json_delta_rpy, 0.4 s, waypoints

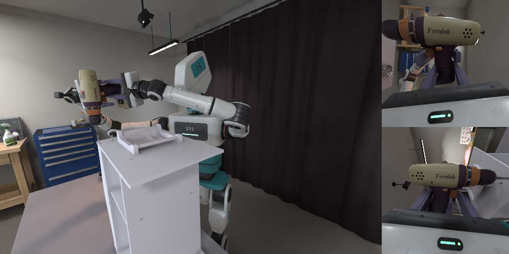R 477 -196 706, 4 100 1, -12 2 -99, 76. L 440 -235 726, 0 -100 6, 20 6 98, 47. Base. Camera 911 389 703, -87 -44 -22, -44 90 -3

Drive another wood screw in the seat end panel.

{"right": {"position": {"x": -0.8, "y": 0.2, "z": -7.1}, "rotation": {"roll": -0.8, "pitch": 0.6, "yaw": 0.0}, "grip": 0.39}, "left": {"position": {"x": -0.1, "y": -1.0, "z": -4.3}, "rotation": {"roll": -0.1, "pitch": 1.1, "yaw": 0.0}, "grip": 0.29}, "base": {"forward": -0.1, "left": 0.1, "turn_left": 0.0}}
